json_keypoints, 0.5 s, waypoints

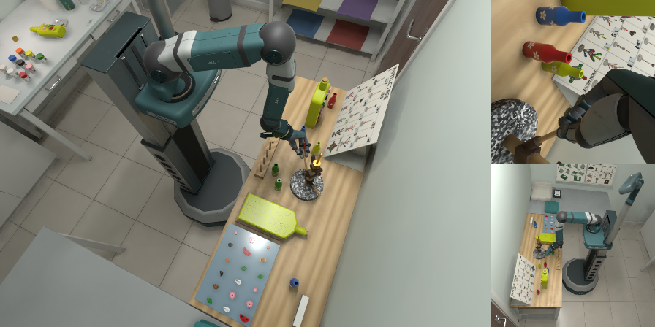R 525 94 150, 58 -44 -68, 38 89 -25, 0, tips 16 39 125, 21 50 126, 4 52 126. Base. Camera 550 -421 1163, -21 35 -91, 91 41 -6
{"arm": {"points": [455.3, 146.8, 232.5, 520.9, 84.8, 152.8, 528.5, 102.6, 147.8], "thumb": [16.3, 38.9, 124.7], "index": [21.5, 49.9, 125.5], "middle": [4.5, 52.1, 126.0]}, "base": [0.0, 0.0, 0.000]}

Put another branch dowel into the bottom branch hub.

{"arm": {"points": [463.0, 144.3, 225.5, 528.1, 81.7, 145.9, 535.9, 99.4, 140.8], "thumb": [15.6, 42.9, 123.6], "index": [21.2, 48.8, 125.3], "middle": [4.7, 48.9, 124.5]}}
